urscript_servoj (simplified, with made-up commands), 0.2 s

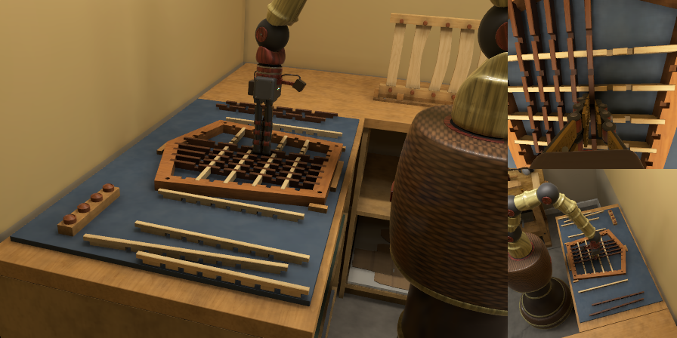R joints 11 21 39 93 14 29 -27, 540 -63 53, -1 12 -99, 7 -99 -12, 9. Torso joints 249. Base. Camera 181 1062 537, 29 -86 -42, -94 -34 4
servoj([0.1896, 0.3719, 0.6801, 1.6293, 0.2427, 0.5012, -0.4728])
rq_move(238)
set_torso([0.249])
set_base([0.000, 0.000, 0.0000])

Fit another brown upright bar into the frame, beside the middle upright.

servoj([0.1689, 0.3695, 0.6787, 1.6414, 0.1608, 0.4666, -0.3810])
rq_move(255)
set_base([0.000, 0.000, -0.0003])
